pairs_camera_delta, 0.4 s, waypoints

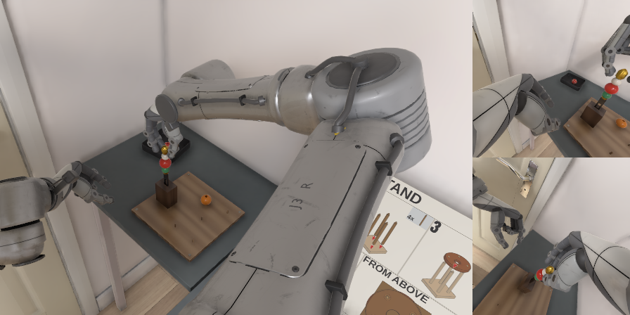R -159 -19 825, -9 74 67, -77 -48 42, 22, tips 15 32 134, 25 69 136, 7 70 135, -11 44 71. L -293 77 842, 53 41 74, 40 64 -65, 15, tips 15 -29 134, 16 -73 136, 7 -47 80, -11 -43 71. Base. Camera 737, 10 -74 -67

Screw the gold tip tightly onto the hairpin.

R: position x=+3 y=+0 z=+1 rotation rx=+3.5 ry=-30.1 rz=-27.0 grip=-8 thumb thumb_x=+1 thumb_y=+5 thumb_z=+0 index index_x=+0 index_y=-5 index_z=+0 middle middle_x=+0 middle_y=-4 middle_z=+0 ring ring_x=+0 ring_y=+0 ring_z=+0 | L: position x=+2 y=+0 z=+0 rotation rx=+0.0 ry=-0.1 rz=+0.1 grip=+1 thumb thumb_x=+0 thumb_y=+0 thumb_z=+0 index index_x=+0 index_y=+0 index_z=+0 middle middle_x=+0 middle_y=+0 middle_z=+0 ring ring_x=+0 ring_y=+0 ring_z=+0 | base forward=+0 left=+0 turn_left=+0.0
